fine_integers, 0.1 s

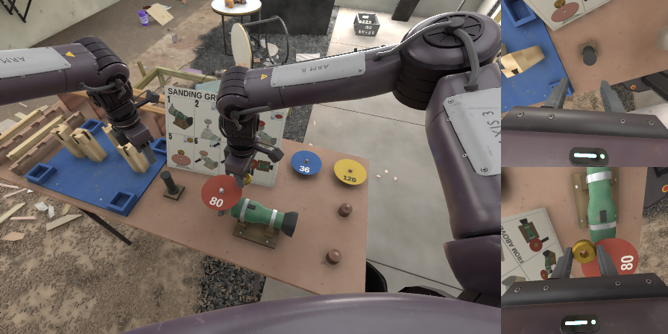R 487 -52 197, 0 -1 -100, -85 52 -1, 38. L 591 218 228, 0 0 -100, -78 -62 0, 52. Base. Camera 131 -11 722, 59 -10 -80, -16 -99 0
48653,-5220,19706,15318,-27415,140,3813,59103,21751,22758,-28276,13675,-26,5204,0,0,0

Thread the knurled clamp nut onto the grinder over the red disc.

47918,-1142,21741,17420,-26125,142,2847,59106,21763,22744,-28268,13675,-26,5204,1,20,-2
